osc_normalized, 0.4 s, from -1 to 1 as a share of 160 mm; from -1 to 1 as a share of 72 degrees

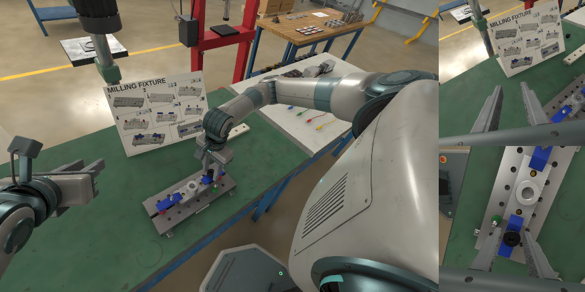R 423 -124 960, 1 0 -100, 99 -14 1, 42. L 593 162 1187, 50 -61 -61, -77 -64 0, 35. Camera 220 255 1603, 29 -60 -75, -84 -54 10

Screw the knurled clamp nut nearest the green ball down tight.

[0.002, -0.002, 0.000, 0.001, -0.003, 0.624, 0.35, 0.000, 0.000, 0.000, 0.000, 0.000, 0.000, 0.46]
